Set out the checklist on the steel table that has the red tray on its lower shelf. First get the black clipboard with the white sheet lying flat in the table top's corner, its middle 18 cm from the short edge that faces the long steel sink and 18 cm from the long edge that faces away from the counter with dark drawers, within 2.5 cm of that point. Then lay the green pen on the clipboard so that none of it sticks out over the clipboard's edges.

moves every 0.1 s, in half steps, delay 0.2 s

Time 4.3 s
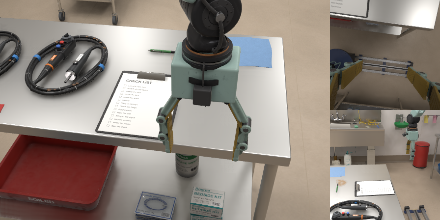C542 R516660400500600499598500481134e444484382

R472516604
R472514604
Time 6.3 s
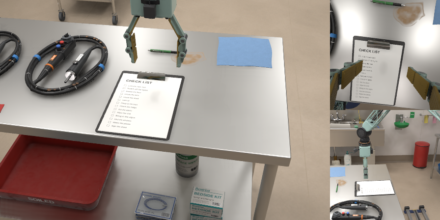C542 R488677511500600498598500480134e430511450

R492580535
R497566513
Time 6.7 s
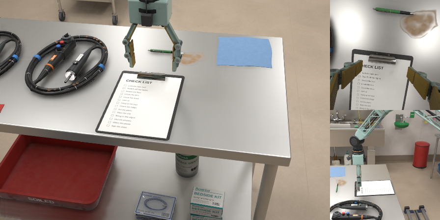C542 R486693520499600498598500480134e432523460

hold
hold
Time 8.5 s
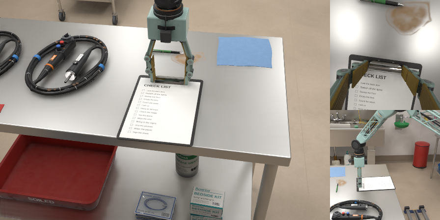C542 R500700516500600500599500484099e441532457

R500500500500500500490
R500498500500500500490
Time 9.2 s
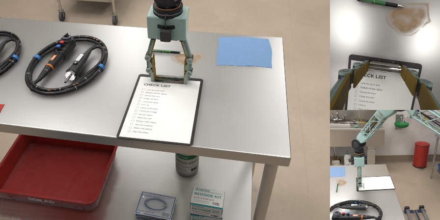C542 R500698517500600501599500484099e440530456

hold
R500500500496500502500
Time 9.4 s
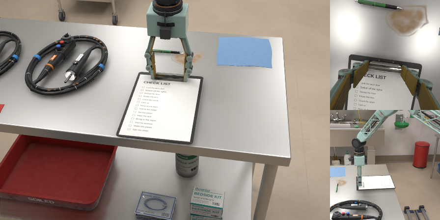C542 R499697517500600501599500484099e440529456

hold
hold
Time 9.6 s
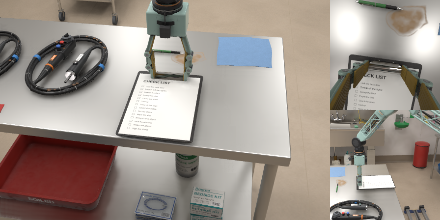C542 R499696516500600501599500484099e440529456

R516496500498500499500
R535496498
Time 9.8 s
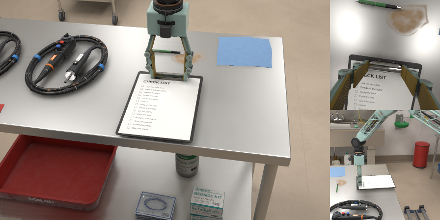C542 R499697517499600500599501484099e440530456

R563500495
R589500493499502502500
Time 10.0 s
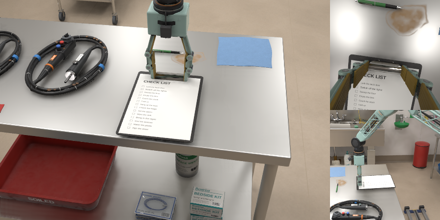C542 R501696516500600500599500484099e441531456

R606500491500504500500
R613500492
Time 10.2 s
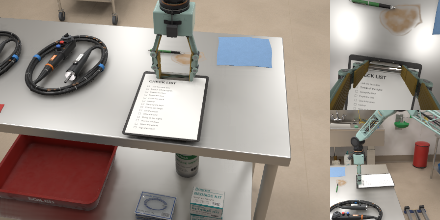C542 R509696516499600499599501484099e446536455

R613502492
R613500492501502496500
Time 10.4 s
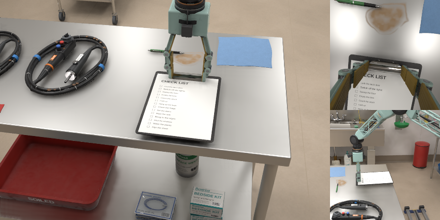C542 R521696515498600499598502482099e453544452

R612502493
R603504494501502496500
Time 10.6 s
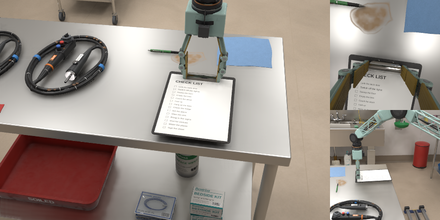C542 R533696514498600499598502482099e458552450

R579510495
R555516496
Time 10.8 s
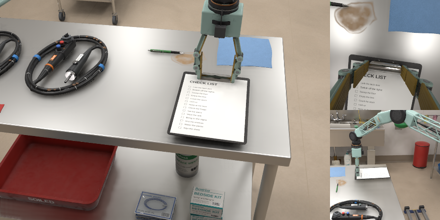C542 R544696513497600499598502481099e464563449

R530516499
R512516502
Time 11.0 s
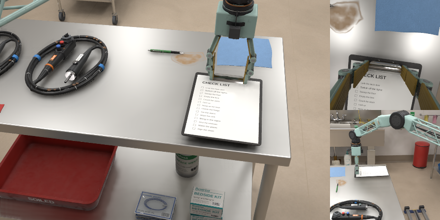C542 R552697512497600499598502481099e466570447

R502508501
R499504502500500497529
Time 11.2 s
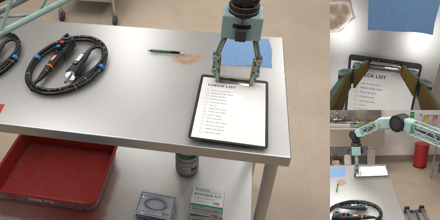C542 R555699512498600500598502481099e467571447

hold
hold
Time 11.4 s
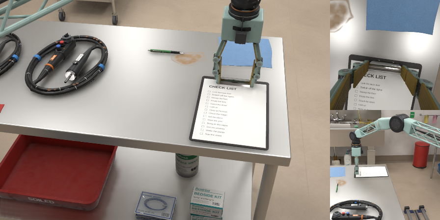C542 R555700512500600500598500481099e467570447

hold
hold
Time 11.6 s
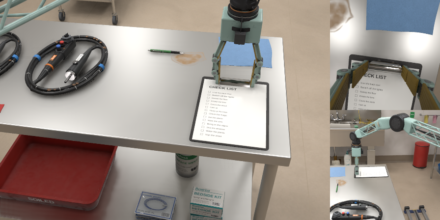C542 R555700512500600500598500481116e467570447

hold
hold
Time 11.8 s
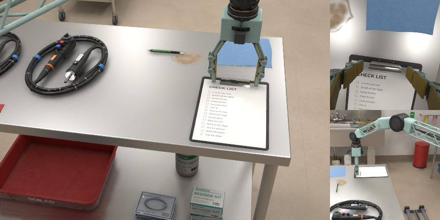C542 R555700512500600500598500481128e467570448

hold
R500486500
R500470500500502500500
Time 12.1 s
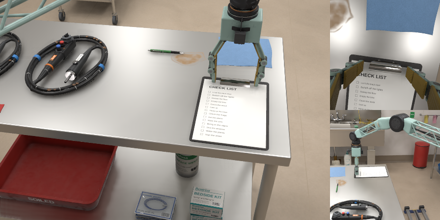C542 R555700512500600500598500481128e467570448

R493448505500510500500
R485436511500518500500
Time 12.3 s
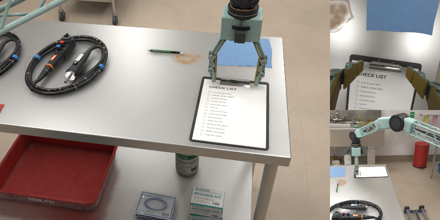C542 R555697512500600500598500480128e466568447

R473438524499528502500
R461448532499534502460
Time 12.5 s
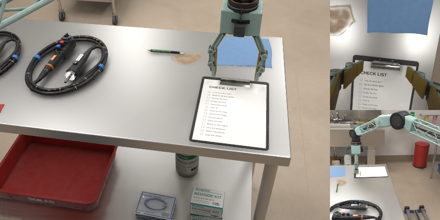C542 R553691513500600500597500474128e465563447

R454468540499536502460
R449480543499536502460
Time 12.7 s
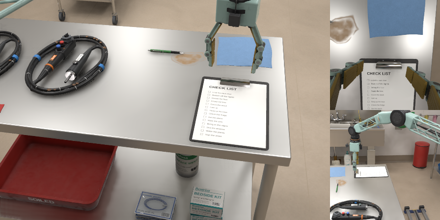C542 R549685517500600500592500462128e462558449

R448492545499538502500
R449498546500538500460
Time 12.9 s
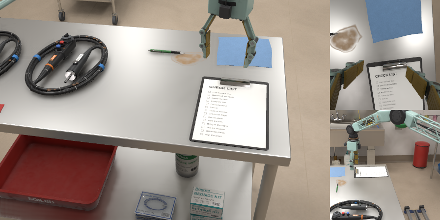C542 R544682521500600500586500449117e458555452

R449496543502536501460
R450498542500536503460
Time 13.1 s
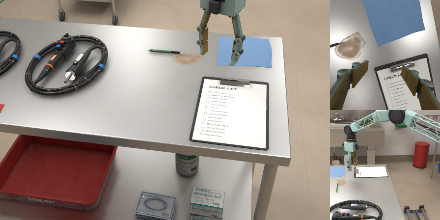C542 R539682526501600500578499437088e455554455

R452500543500536503470
R450502545500536500500
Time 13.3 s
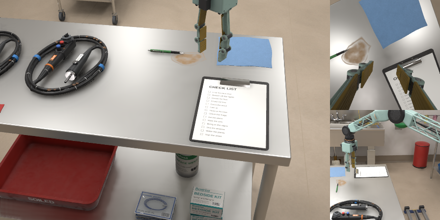C542 R533682531500600500568500427059e452552457

R449500543500536500500
R450500542502536501500
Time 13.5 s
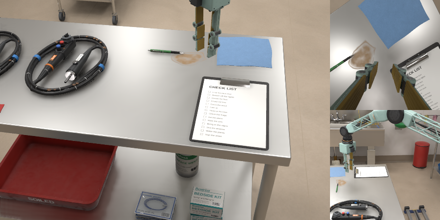C542 R528682536500600500558500418044e449552460

R451500540502536501500
R450500542502536501500
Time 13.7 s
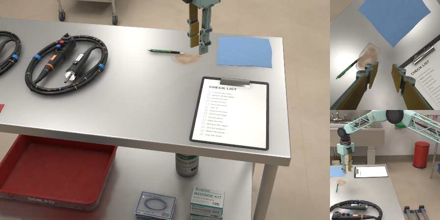C542 R523682540500600500546500411044e446551463

R449500546500536500500
R449500546500536500500
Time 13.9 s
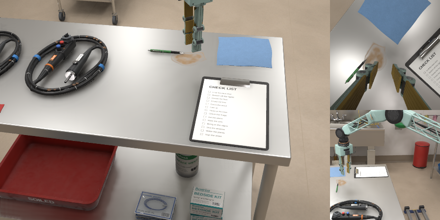C542 R518682545500600500533500406044e443550466

R448502545502536501500
R446504544502538501500
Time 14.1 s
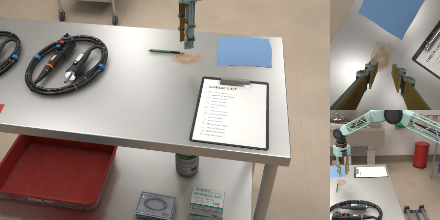C542 R512682550501600500520500402044e440551469

R448514545502538501500
R450524545500536503500
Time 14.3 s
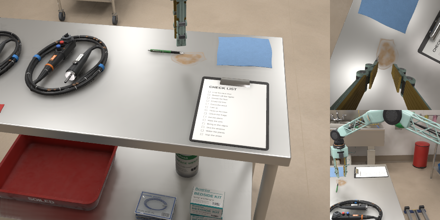C542 R507683555501600500505500400044e437551472

R460538537502534501500
R470548527500530500500
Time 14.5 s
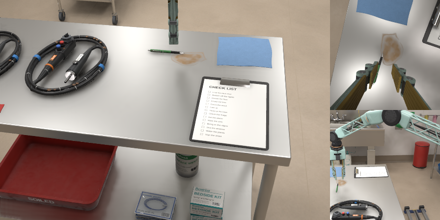C542 R501685560500600500491500400044e434553475

R481546513500516500500
R493538505
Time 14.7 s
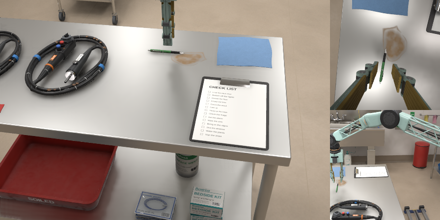C542 R498690563500600499480499402044e432557478

R501520498503500500500
hold
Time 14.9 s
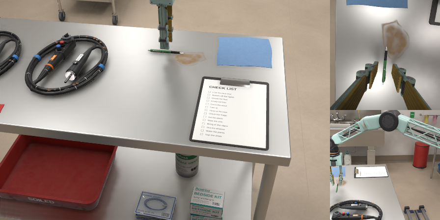C542 R497694563500600499478499403044e432560479

hold
hold
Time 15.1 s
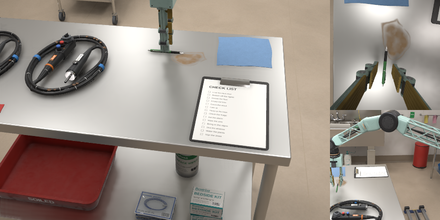C542 R497695563500600500477500403044e432559479

R500510500500498500500
R502518501500494500500
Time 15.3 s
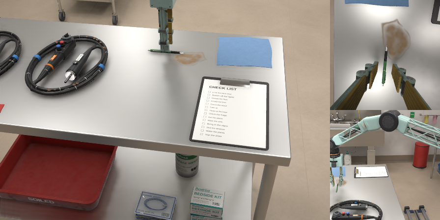C542 R497695563500600500478500403044e432559478

R500526503500492500500
R500526500500494500500
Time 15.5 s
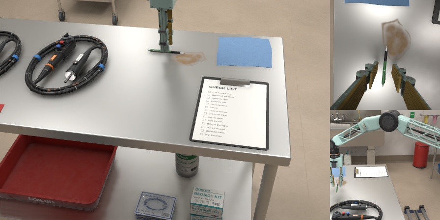C542 R497697563500600500479500402044e433561479

R500522500
R500516500502498501460
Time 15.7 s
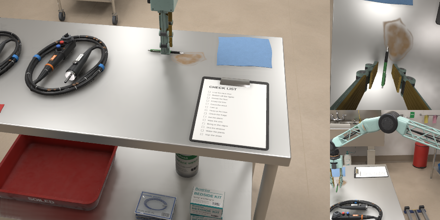C542 R497699563500600500482500402044e433563479

R500508500502498501460
R500508500500500500490
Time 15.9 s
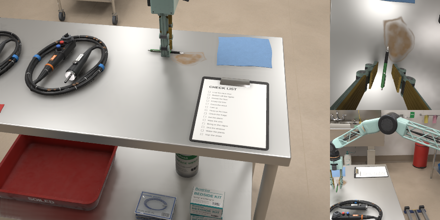C542 R497701564500600500482500402044e433564479

R499508502500500500490
R499508502500500500490
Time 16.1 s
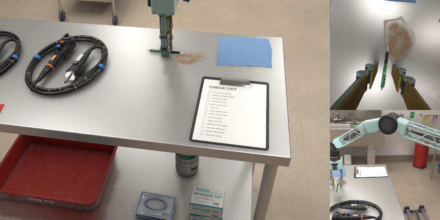C542 R497701563500600500483500402034e433564479

R499508502500500500490
R499506502500500500470
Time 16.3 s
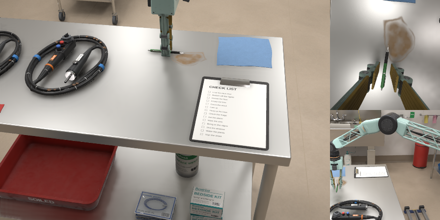C542 R497701563500600500483500402029e433564479

R500506500
hold
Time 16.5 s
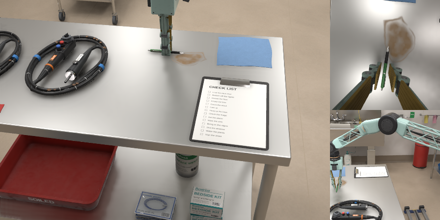C542 R497701564500600500483500402015e433564479

hold
R500502500
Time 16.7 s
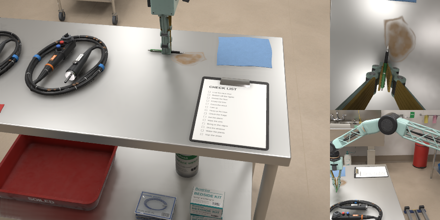C542 R497701564500600500483500402008e433564479

R500496500
R500486500
R500468500
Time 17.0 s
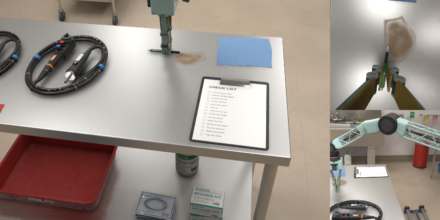C542 R497701564500600500483500402008e433564479

R500458500
R500464500
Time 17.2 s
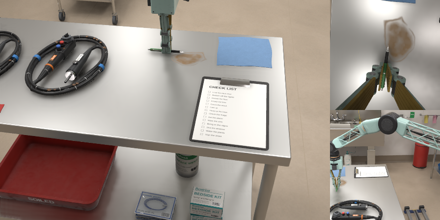C542 R497698564500600500483500402008e433562479

R500478500
R500488500
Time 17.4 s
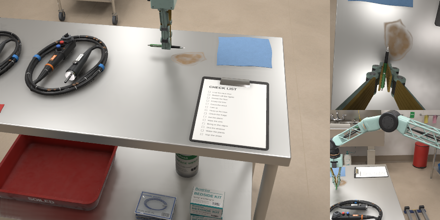C542 R497694564500600500483500402008e432559478

hold
hold
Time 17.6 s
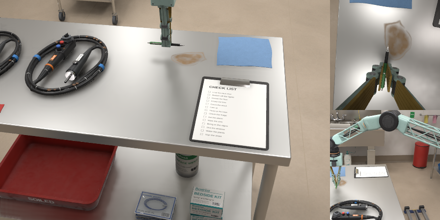C542 R497693564500600500483500402008e432558478

hold
R507494488
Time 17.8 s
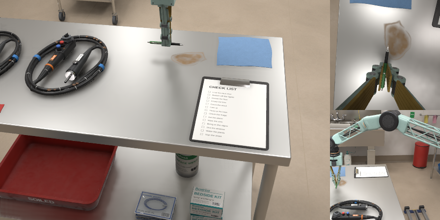C542 R497693564500600500483500402008e432559478

R517486473
R535478448
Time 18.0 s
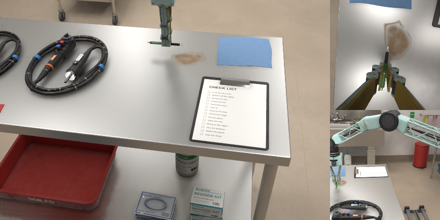C542 R497693563500600500483500402008e433558478

R547474427
R555476414
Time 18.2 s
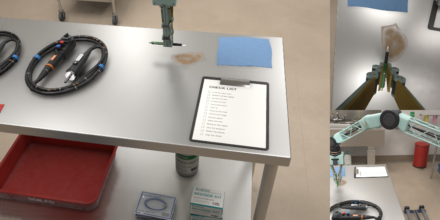C542 R501690558501600500483500402008e434554475

R561482407
R563492407
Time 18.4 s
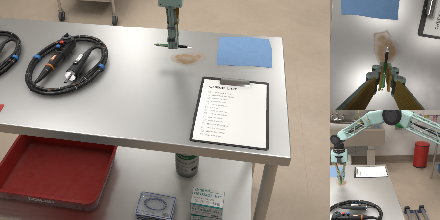C542 R506688549500600501483501402008e438548469

R562498406
R562498406
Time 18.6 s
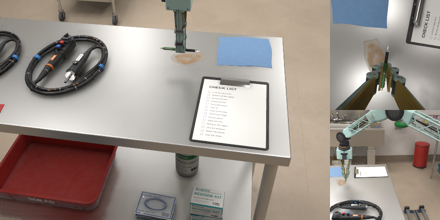C542 R513687538500600501483501402008e442544463

R560498405
R563500404
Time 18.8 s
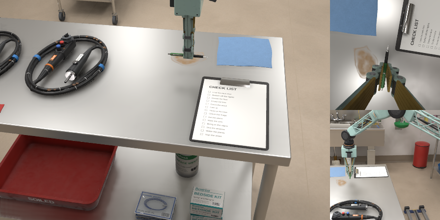C542 R519687528500600501483501402008e447541457

R562498406
R562500406
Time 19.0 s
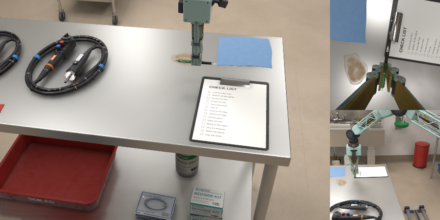C542 R526687518500600501483501402008e451539452

R562500406
R563502404
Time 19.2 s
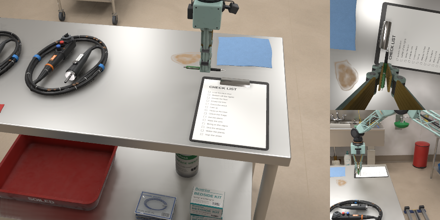C542 R532686508499600501483501402008e455538446

R561508407
R554526415
